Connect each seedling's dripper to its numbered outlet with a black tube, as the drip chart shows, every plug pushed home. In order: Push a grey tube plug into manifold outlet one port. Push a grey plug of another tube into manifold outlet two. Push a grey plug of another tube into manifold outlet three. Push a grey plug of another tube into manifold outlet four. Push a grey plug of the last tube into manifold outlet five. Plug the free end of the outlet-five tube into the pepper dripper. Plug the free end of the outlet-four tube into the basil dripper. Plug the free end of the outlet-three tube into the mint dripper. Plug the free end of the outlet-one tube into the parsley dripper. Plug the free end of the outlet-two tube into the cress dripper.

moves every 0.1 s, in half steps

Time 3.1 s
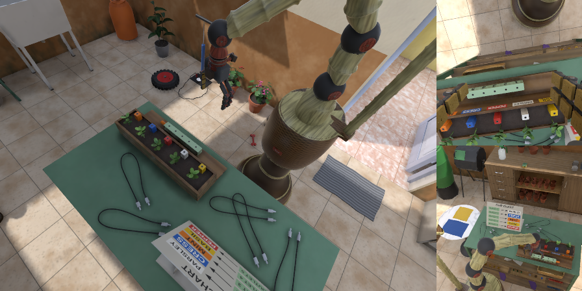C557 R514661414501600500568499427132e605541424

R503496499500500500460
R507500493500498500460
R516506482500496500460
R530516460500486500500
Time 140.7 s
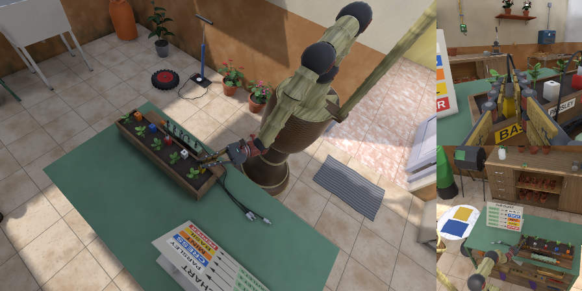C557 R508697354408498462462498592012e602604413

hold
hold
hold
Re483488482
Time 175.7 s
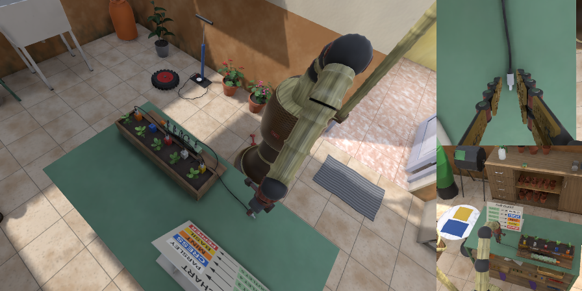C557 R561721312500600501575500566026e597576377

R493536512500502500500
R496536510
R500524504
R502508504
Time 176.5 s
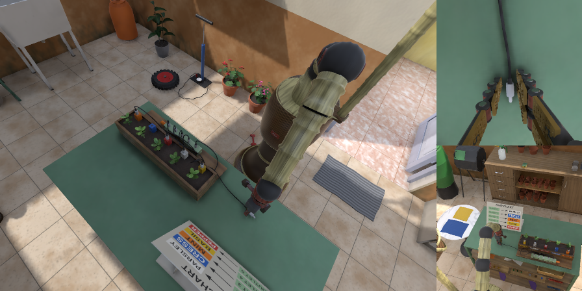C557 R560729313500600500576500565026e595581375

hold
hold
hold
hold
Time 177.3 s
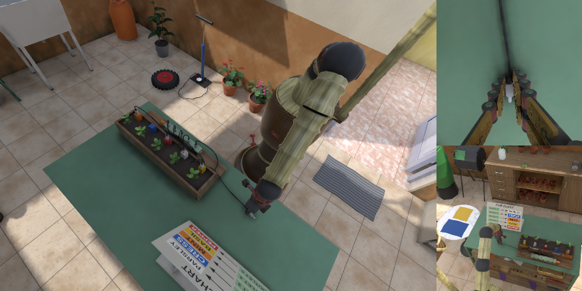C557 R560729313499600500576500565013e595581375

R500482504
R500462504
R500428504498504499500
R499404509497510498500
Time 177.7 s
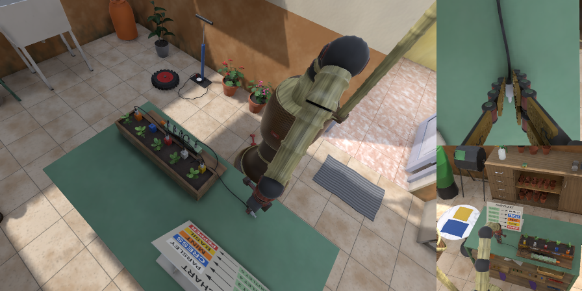C557 R560722314499600500577500564012e597576378

R493384522489528498500
R489382543483550497500
R481396564474574493500
R478420580470590488500
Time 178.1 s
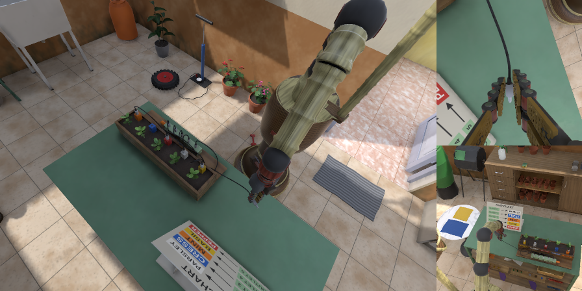C557 R559702319499600490590505543012e601558395

R475448588466598483500
R473466584463596479500
R474480576466586479500
R473484566470574481500
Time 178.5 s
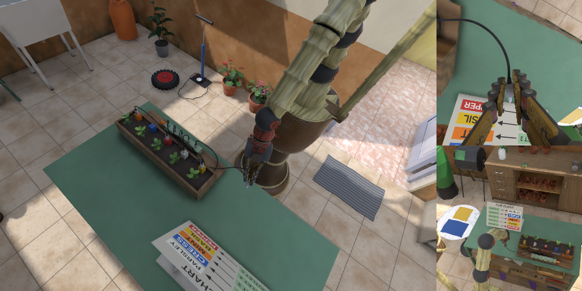C557 R553691338496593464595492469012e602548414

R473486561471568479500
R470486559469566478500
R467486560469566478500
R462484561467568474500e496504545
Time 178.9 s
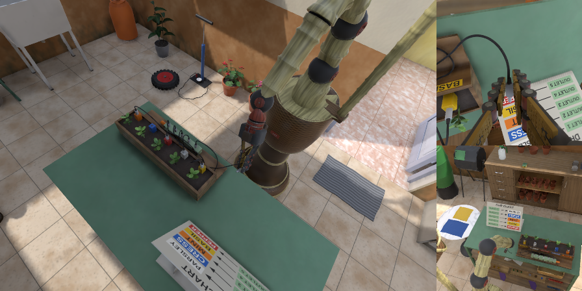C557 R546689350488585448567468433012e603546426

R452484569456576468500
R439484575448582462500
R429484578443584459500
R421482576438582456500
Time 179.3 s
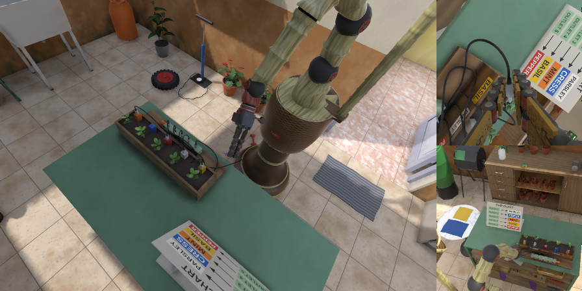C557 R534686364474568432512432427012e601549436

R416484577434576454500
R410484578429570451500
R407484581426564449500
R403482583423558449500
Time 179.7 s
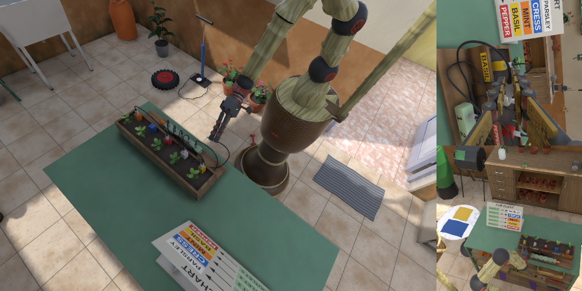C557 R518684378458548423461414468012e587557444

R403482583422550448500
R403482583423544449500
R401484582425538450500
R400484576427532451500
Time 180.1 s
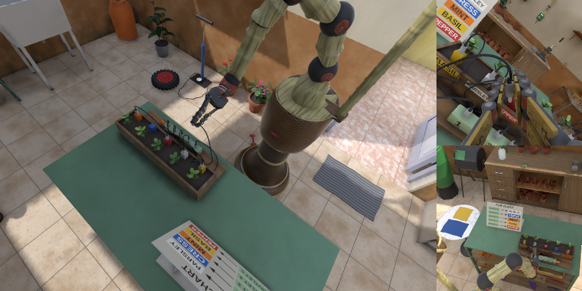C557 R495680398442520421429440537012e571568454

R395490566429526455500
R389498546436520459500
R387510511448510467500
R391522474461500475500
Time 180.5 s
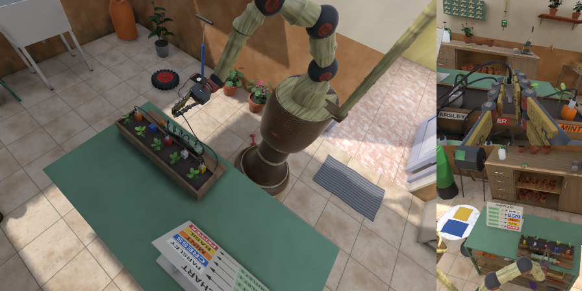C557 R471680408435503424425486564013e557581459

R402534438476492485500
R413540436488492493500
R419536475
R428526516499504497500
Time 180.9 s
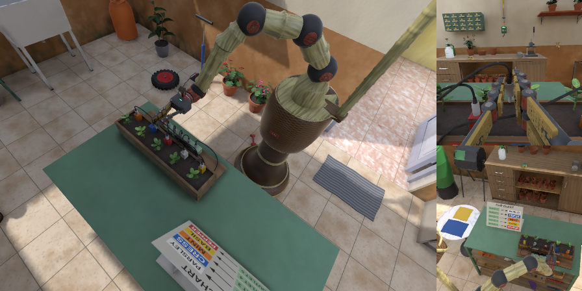C557 R453688399439499421421499561012e545598455

R449514532
R475506524502504501500
R499500513502502501500
R512498507
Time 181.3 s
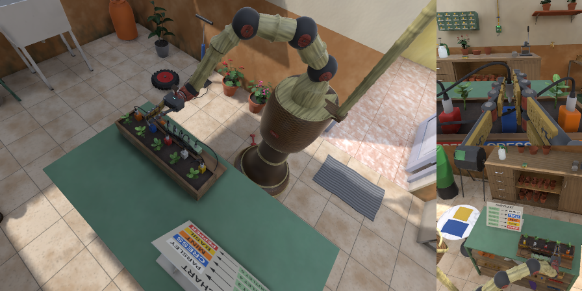C557 R443691405437499423423499563012e543602458

R515498507
R509496508
R506496506
hold
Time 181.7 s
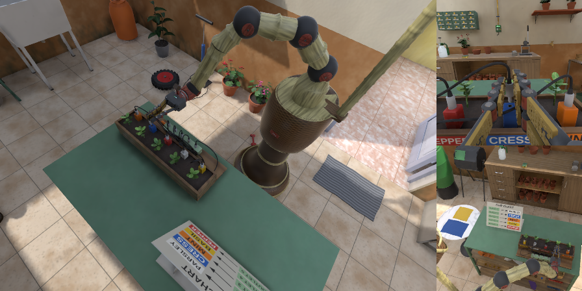C557 R445691406436499423423499564012e543601459

hold
hold
hold
R504496498
R507496497
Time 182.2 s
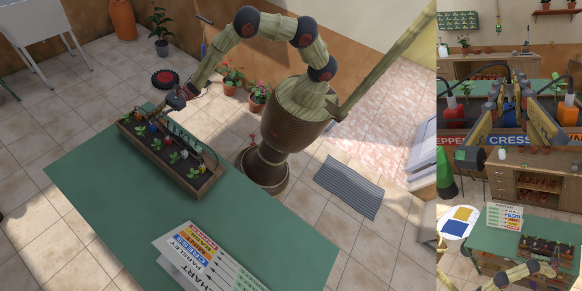C557 R445691406437499423423499563012e543601459

R507496497
hold
hold
hold
R502500501
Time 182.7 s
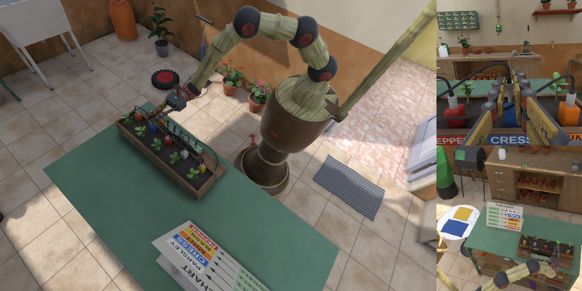C557 R445691406437499423423499563012e543601458

R501504503
R502506504
R503506502
R503508499
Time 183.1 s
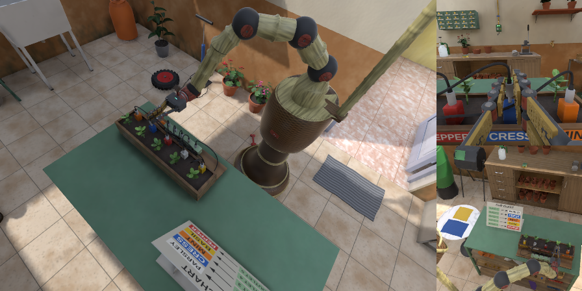C557 R445693407437499423423499563012e542603459

R503508499
hold
hold
hold
R504512500
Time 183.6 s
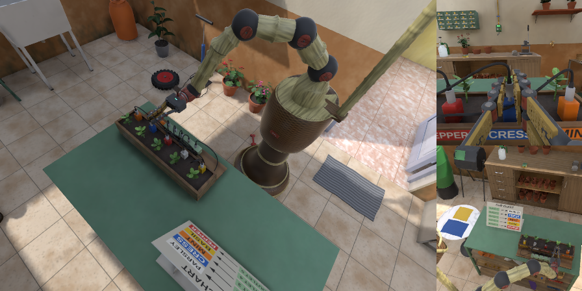C557 R445694407437499423423499564012e542604459

R504522500
R504528500
R504526500499502497500
R504526500
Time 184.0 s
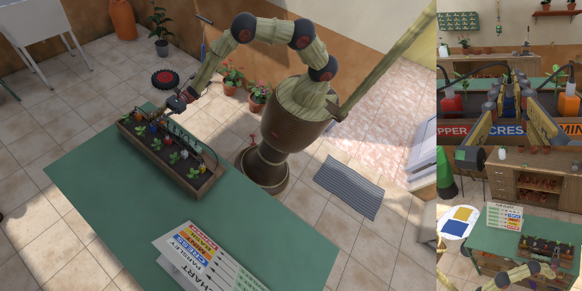C557 R445697407436497423423499564013e541608459

hold
R504514500
R504512500
R506506499
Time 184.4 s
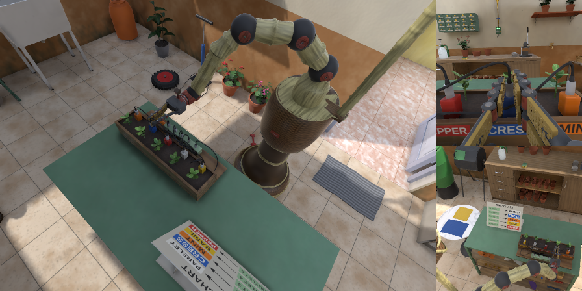C557 R445697407436496423423499564012e540608459

R504502498
R504500498
hold
hold
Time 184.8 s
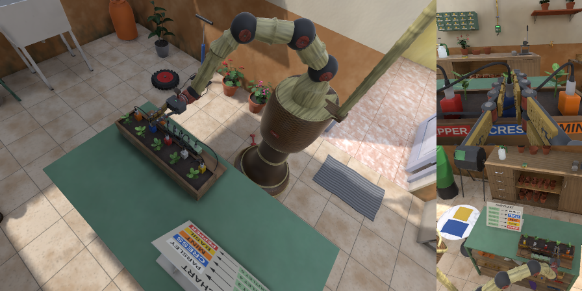C557 R445697407436498423423500564012e541607459

R504500500503500499513
hold
hold
hold
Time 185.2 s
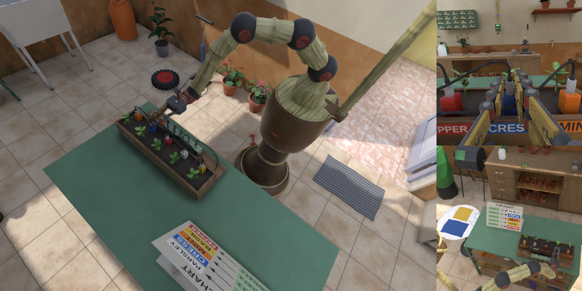C557 R445698406436499423423499564020e541607459

R504494500500500500500
hold
R508494505
R516492515
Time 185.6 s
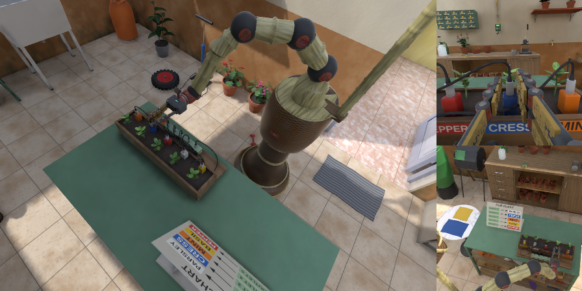C557 R446697407436499423423499564026e541606459

R532484535
R553472559
R565456577
R573444584
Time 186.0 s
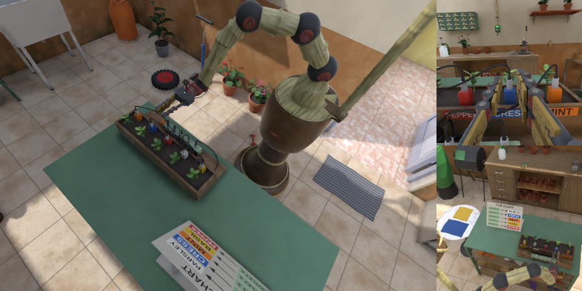C557 R456691420436499424424499564026e546599466

R570434580
R562430570
R549440554
R533458537
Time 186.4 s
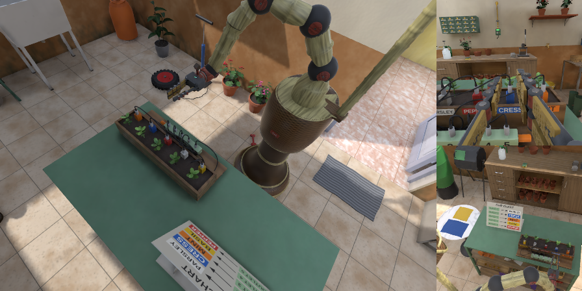C557 R468679434435499424424499565026e555586476

R519476519
R507486507
hold
hold
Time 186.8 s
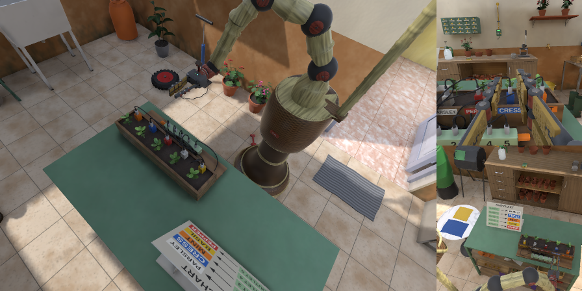C557 R469677435436499423423499564026e557583477

hold
hold
hold
hold
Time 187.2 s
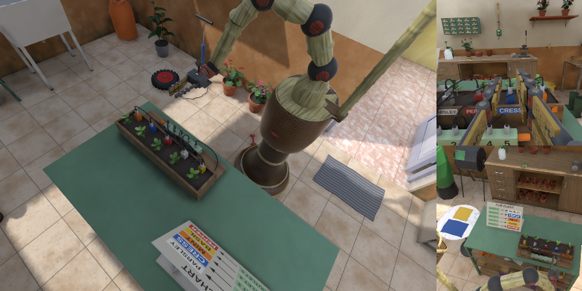C557 R469677435436499423423499564026e557583478

hold
hold
hold
hold
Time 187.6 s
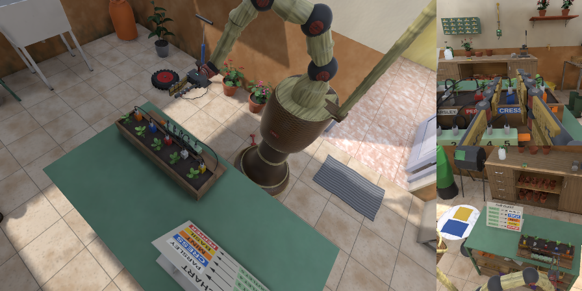C557 R469677435436499423423499564026e557584478

done
